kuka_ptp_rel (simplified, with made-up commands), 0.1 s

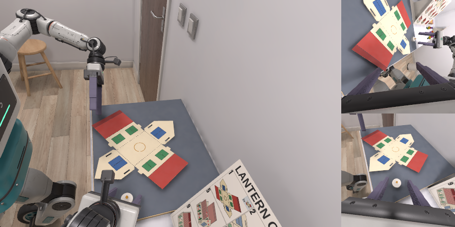R joints 113 71 -121 126 -80 39 -14, 430 -155 73, 30 57 -77, 89 -46 0, 67. L joints 119 82 -125 118 -41 63 15, 346 197 111, -6 -76 -64, -5 -64 77, 128. Torso joints 249. Camera 412 -449 679, 26 70 -67, 96 -24 13

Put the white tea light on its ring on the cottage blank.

R: PTP_REL {A1 0.07, A2 -0.19, A3 0.04, A4 -0.08, A5 0.08, A6 0.10, A7 -0.07}
